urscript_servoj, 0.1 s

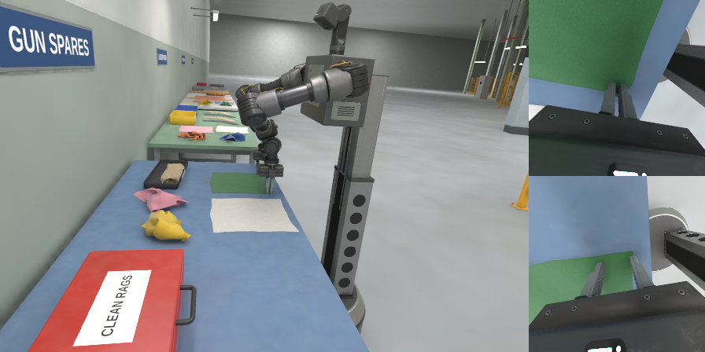R joints 68 32 -122 124 -61 -39 87, 288 -229 815, -1 0 -100, -100 1 1, 46. L joints 72 -5 -125 107 -63 -26 110, 296 27 814, 0 0 -100, -100 1 0, 8. Torso joints 846. Base. Camera 572 1409 1351, -17 -93 -32, -99 15 7
servoj([1.1882, 0.5530, -2.1367, 2.1582, -1.0626, -0.6758, 1.5257]) # right
rq_move(149) # right
servoj([1.2600, -0.0882, -2.1763, 1.8665, -1.0951, -0.4560, 1.9279]) # left
rq_move(237) # left
set_torso([0.846])
set_base([0.000, 0.000, 0.0000])

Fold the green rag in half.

servoj([1.1869, 0.5539, -2.1363, 2.1555, -1.0606, -0.6758, 1.5225]) # right
servoj([1.2552, -0.0876, -2.1803, 1.8588, -1.0906, -0.4598, 1.9201]) # left
rq_move(242) # left
set_base([0.000, 0.000, -0.0001])
